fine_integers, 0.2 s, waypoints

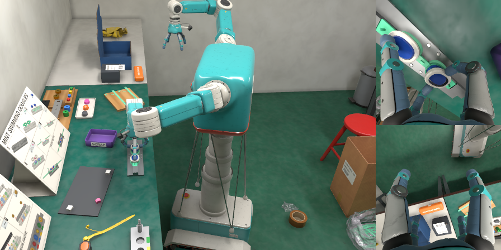R 345 -421 254, -1 0 -100, 69 72 -1, 126, tips 0 -73 123, 72 0 123, 0 72 123, -72 0 123. L 367 291 27, 2 4 -100, 95 30 3, 35, tips 0 24 111, 93 0 112, 0 -24 110, -94 0 110. Base. Camera -75 1558 1043, 13 -82 -55, -98 -19 4
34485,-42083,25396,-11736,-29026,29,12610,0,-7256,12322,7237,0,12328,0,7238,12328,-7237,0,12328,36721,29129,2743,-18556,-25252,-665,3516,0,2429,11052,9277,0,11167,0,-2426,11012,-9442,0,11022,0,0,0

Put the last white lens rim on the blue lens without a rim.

34479,-41965,25476,-11647,-29038,120,12610,0,-7253,12323,7235,0,12329,0,7235,12329,-7235,0,12329,36596,29392,2136,-18617,-25423,-313,1999,0,2295,11023,9527,0,10932,0,-1936,10808,-9526,0,10968,-4,6,-8
